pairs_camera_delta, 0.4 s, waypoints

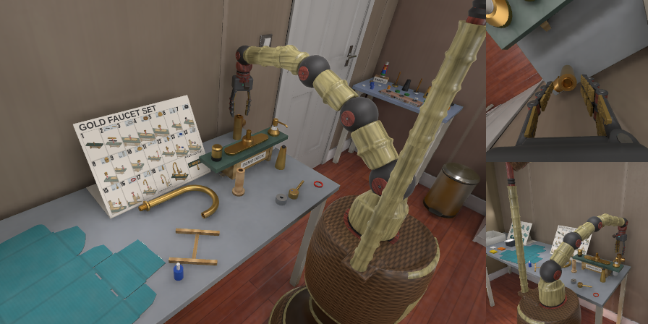R -17 -251 1515, -9 81 57, -96 8 -27, 62. Base. Camera 818, 9 -81 -57

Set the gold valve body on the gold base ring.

position x=-5 y=+26 z=+18 rotation rx=-0.1 ry=-0.4 rz=-0.4 grip=-24 | base forward=+0 left=+0 turn_left=+0.0
